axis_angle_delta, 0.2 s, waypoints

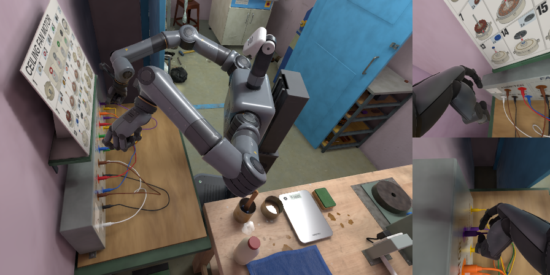R 695 -15 161, 41 57 -72, -5 -77 -64, 2, tips 17 32 107, 25 58 108, 6 44 68, -13 41 62. L 473 388 382, 3 15 -99, -61 -78 -13, 18, tips 18 -22 107, 26 -70 109, 6 -44 75, -13 -40 67. Base. Camera 283 817 951, -7 -67 -74, -99 -6 16

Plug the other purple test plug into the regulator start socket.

right position: -1.1 -0.8 0.7; gripper: 1.8; thumb: 0.1 -1.0 0.1; index: 0.2 1.2 0.1; middle: 0.0 -0.1 0.7; ring: 0.0 0.0 0.5
left position: -0.1 -0.1 0.1; rotation: 0.57 -0.77 -0.28 0.1; gripper: 1.8; thumb: 0.0 -0.1 0.0; index: 0.0 -0.1 0.0; middle: 0.0 0.0 -0.1; ring: 0.0 0.0 0.0
base: 0.0 0.0 0.0
